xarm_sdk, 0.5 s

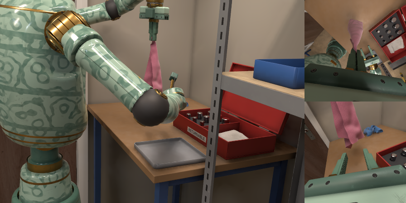R 434 -49 137, 23 95 -22, 97 -24 0, 44. L 442 64 364, -1 0 -100, 60 -80 -1, 2. Base. Camera -117 -1179 449, 40 88 -25, 91 -40 5
right.set_servo_cartesian([434.3, -48.8, 136.8, -179.3, -77.2, 75.7])
right.set_gripper_position(338)
left.set_servo_cartesian([441.5, 63.9, 363.9, -179.7, 0.2, 37.2])
left.set_gripper_position(15)
base.move(0.0, 0.0, 0.0)

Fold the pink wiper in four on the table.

right.set_servo_cartesian([438.6, -28.0, 138.5, -179.0, -78.8, 72.8])
left.set_servo_cartesian([441.2, 63.7, 363.3, -179.9, -0.2, 53.3])
left.set_gripper_position(1)
base.move(-0.2, -0.2, 0.0)
